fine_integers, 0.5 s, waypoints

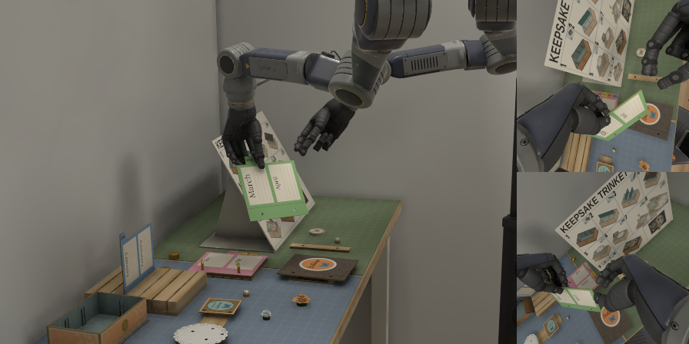R 497 -137 259, 7 79 -61, 77 -43 -47, 15, tips 15 32 125, 23 62 126, 6 62 125, -10 40 66, -21 39 60. L 539 -23 236, -50 12 -86, -75 43 50, 0, tips 16 -41 124, 21 -53 125, 4 -52 124, -12 -50 121, -28 -50 109. Base. Camera -597 1442 678, 60 -77 -24, -79 -61 -2
49666,-13654,25932,-20790,-9412,-5528,1533,1479,3165,12490,2340,6210,12578,603,6186,12546,-957,4043,6577,-2110,3872,5963,53857,-2309,23579,14047,-23209,-5245,0,1562,-4097,12431,2138,-5329,12542,396,-5170,12414,-1218,-4988,12099,-2755,-5034,10888,0,0,0

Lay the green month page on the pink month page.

49666,-13654,25932,-20818,-9281,-5487,1558,1491,3173,12490,2316,6283,12577,601,6193,12544,-963,3988,6554,-2085,3873,5964,53735,-2150,23579,14050,-23194,-5184,7,1590,-5997,11632,2025,-4227,12088,431,-4727,12179,-1185,-4775,12000,-2739,-5093,10877,37,-14,-1
